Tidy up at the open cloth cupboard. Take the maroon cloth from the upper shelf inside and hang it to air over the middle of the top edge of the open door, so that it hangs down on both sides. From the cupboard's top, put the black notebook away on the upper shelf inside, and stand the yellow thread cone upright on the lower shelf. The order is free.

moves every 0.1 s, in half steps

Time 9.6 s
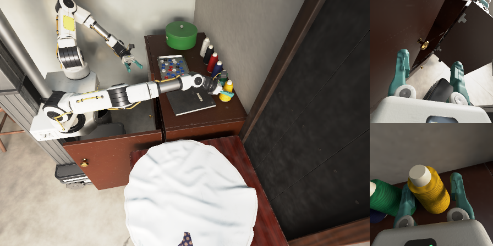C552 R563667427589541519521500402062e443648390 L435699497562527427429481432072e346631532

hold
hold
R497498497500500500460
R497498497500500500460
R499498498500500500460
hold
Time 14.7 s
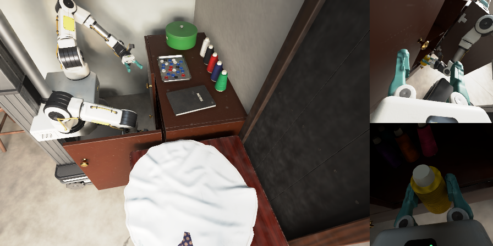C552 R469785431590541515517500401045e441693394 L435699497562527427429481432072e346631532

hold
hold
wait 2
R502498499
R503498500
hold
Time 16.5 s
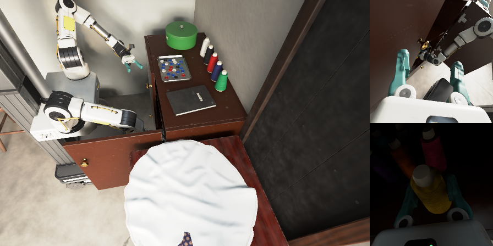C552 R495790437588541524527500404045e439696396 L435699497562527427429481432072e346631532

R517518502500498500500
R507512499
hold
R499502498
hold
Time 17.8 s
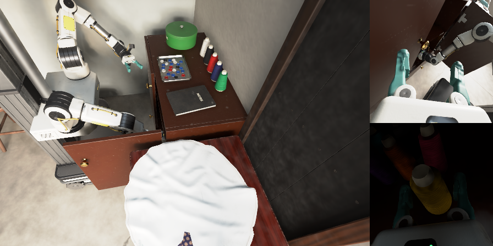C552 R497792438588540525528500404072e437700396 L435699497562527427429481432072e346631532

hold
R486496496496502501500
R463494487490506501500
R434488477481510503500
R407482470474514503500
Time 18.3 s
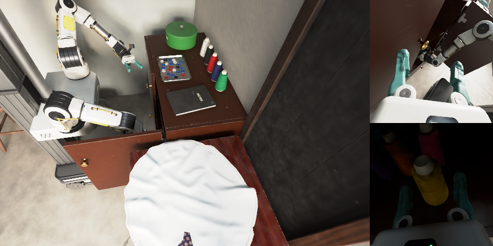C552 R491791436588543520525494403072e438697395 L435699497562527427429481432072e346631532

R406460475470518507500
R416432487468520509500
R442404502471520509500e525424508
R459388513474520509500e522418510
R472382516478522511500e518414506
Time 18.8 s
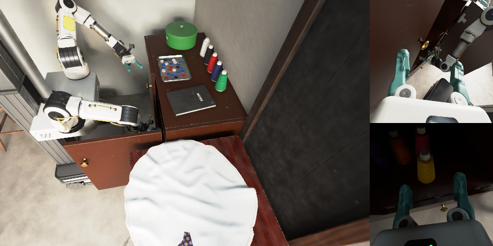C552 R474775434586551497512473404072e443683395 L435699497562527427429481432072e346631532

R476380512482522513500
R480380501487522513500
R484376487495522512500
R488380471502524512500
R492382457509524508500
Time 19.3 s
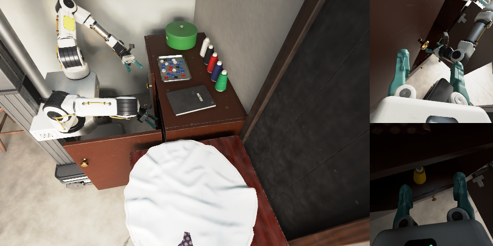C552 R469747433578559478499466406072e445663389 L435699497562527427429481432072e346631532

R495388444514526507500
R499392436518526506500
R500394432518528506500
R499394430519528505500
R499392430519528505500 L503498487504500502500
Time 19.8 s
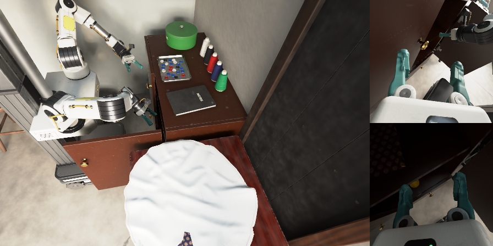C552 R468722419569566472481479404072e438643368 L435699497562527427429481432072e346631532

R499394430519528505500 L509496467511502507500
R499392430518528503500e418448412 L515494440522504513500
R500394432518528503500 L521492420528506518500
R501394429518528503500 L525492406534506521500
R499396428517528502500 L527492402535508523500
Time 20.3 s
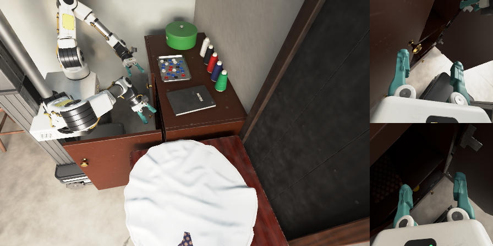C552 R468697403560573468461492408072e419632348 L439698483556545431428485432072e353621525

R495400423516526500500 L526492400538508523500
R492404416512524498500 L526490400538508523500
R490412407507520496500 L526490400536508522500
R488418401503516495500 L526492400536508522500
R486424397499512493500 L527494399534508521500
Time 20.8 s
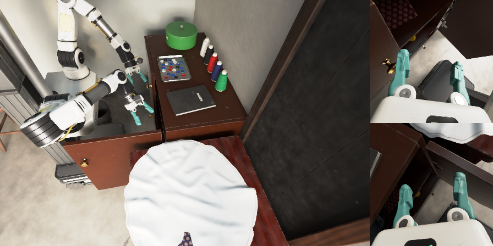C552 R466676384555575465446501416072e398632334 L446697460540574445426491434072e369605500

R483430392496508493500 L532494395532504520500e553484401
R481434390494506492500 L537506401526494512500e556502443
R480436392494506492500 L540524414513482500500
R481434393494508492500 L539540434498472488500
R483434392495508491500 L534546456489468481500
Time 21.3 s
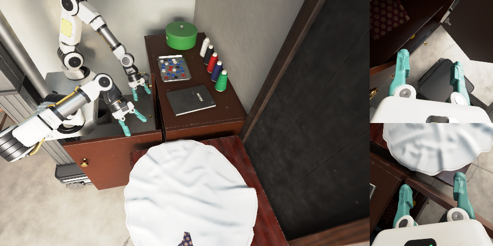C552 R462660358557571460442501419072e376640326 L455700438538584461431496427072e383605485

R481434390494508492500 L528546474486466477500
R480434389494508492500 L526546481487464475500
R480434392494508492500 L527546483488464473500
R481434393494506492500 L526548484491466474500
R481434393492506491500 L526546484493466472500
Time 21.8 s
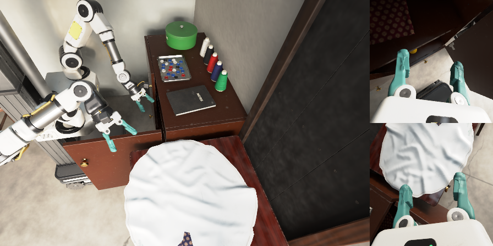C552 R458646333559566454438501422072e364646325 L462711432563570466453500412072e398613487

R480434392492506491500 L525546487494464474500
R480436395494508492500 L524544485495464473500
R481438399494506492500 L523544486498466473500
R484446412494506492500 L519540489501470476500
R486456431 L513532494502476483500
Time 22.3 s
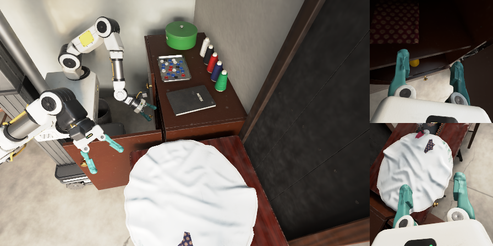C552 R453632308561561448434501425072e360647326 L468721428583554484478504402072e414630480

R490470456496504495500 L506522498501484489500
R495484481 L501510502
hold
hold
R498498501
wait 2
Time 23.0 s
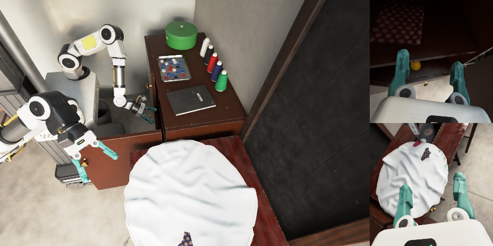C552 R452628302561559446433501426072e360647326 L469724427586550490485505401072e417634478

R497498503 L500500503
R495498504
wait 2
L498498501
hold
L501500504
L517508517500496500500
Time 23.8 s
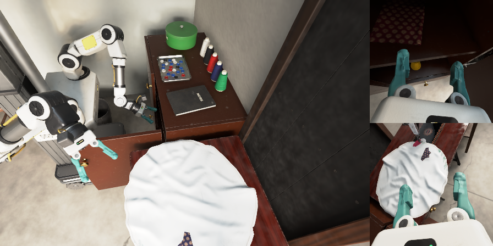C552 R452628303561559446433501426072e359647326 L469724428586550490486505401072e417635478

L538518533498490501500
L564528551497484503500e510522512
L578536562497482505500
L587538570495480507500
L587540573495480507500
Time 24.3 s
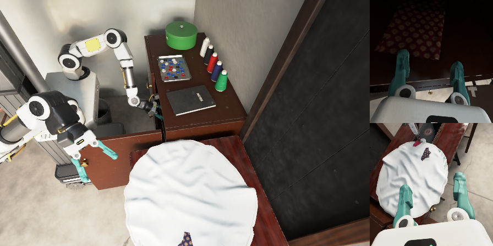C552 R452628303561559446433501426072e359647326 L486732440585553500499502400072e420641481

L577538564495482504500
L562534550495486504500
L543530532498490504500
L529528520498494504500
L521528509498498504500
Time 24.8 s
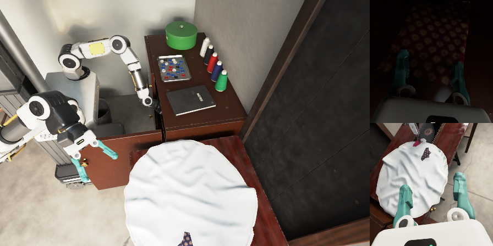C552 R452628303561559446433501426072e359647326 L498740449583556507508500400072e423650483

L517528504498500504500
L510518502
hold
R500498503
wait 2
L498508501500500503490
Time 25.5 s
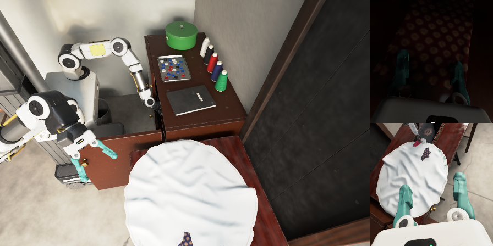C552 R452628303561559446433502426072e359647326 L500743449582557507508500400072e424653483

L498508501500500503490
L498508501501500502490
hold
L498510501498500501490
L500510503500500503490
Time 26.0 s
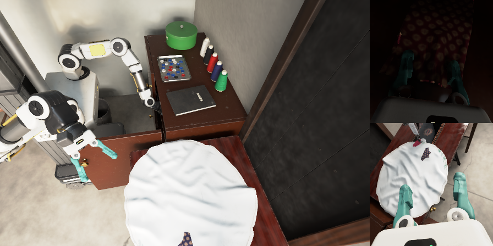C552 R452628303561559446433502426072e359647326 L501742449582557506508500400054e424653483

L500510503500500503490
L498510501501500502490
L498510501500500503490
L498510501500500503490
L497510503500500503490
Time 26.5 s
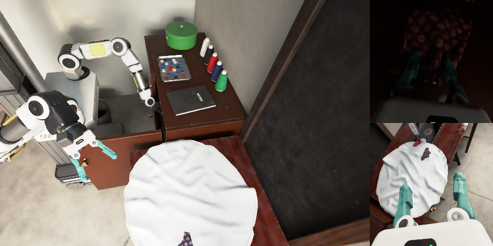C552 R452628303561559446433502426072e359647326 L501742449582557507508500400034e424653483

L497510503501500502490
L497510503500500503490
L497510503500500503490
L497510503498500501492
L498510501500500500493
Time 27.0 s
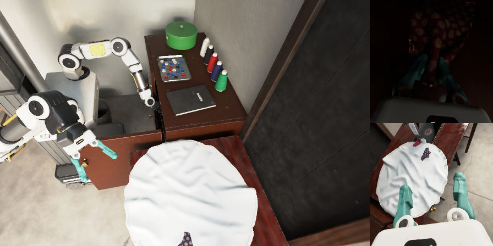C552 R452628303561559446433502426072e359647326 L501742449582557507508500400010e424653483

L498508501501500502495
hold
L498508501500500503500
hold
hold
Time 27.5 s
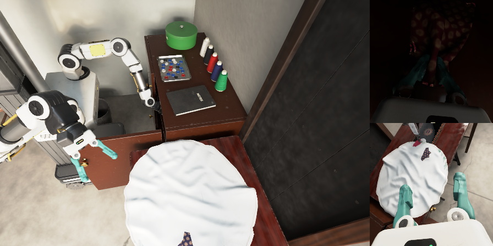C552 R452628303561559446433502426072e359647326 L501742449582557507508500400002e424653483

hold
L490498501498498501500
L476478499498494501500
L458458491500492503500
L443444475499490506500e483436486
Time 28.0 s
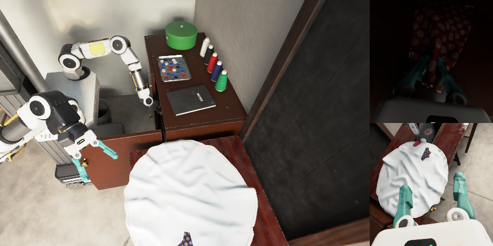C552 R452628303561559446433501426072e359647326 L498741449582557508510500401002e423649483

L431450451497492513500
L426466427493496519500
L421480409492500525500
L418486402492502528500
L415484399492504528500
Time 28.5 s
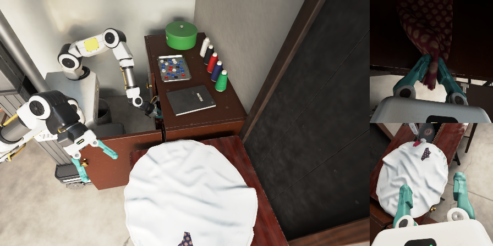C552 R452628303561559446433501426072e359647326 L482732435573568508514497401002e420639477

L418478402492506528500
L422462406494510524500
L429438416497516518500
L444412430499524511500
L458394447501530504500
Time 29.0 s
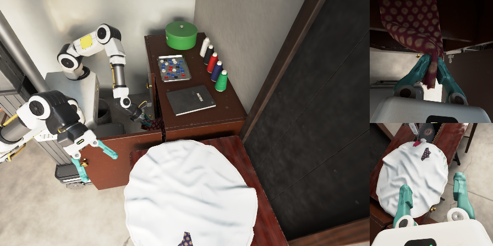C552 R452628303561559446433501426072e359647326 L463721412559580499504495400002e415631471

L469382460501534502500
L474378469502534496500
L478376474502534496500
L478374474502536493500
L481374474501536494500
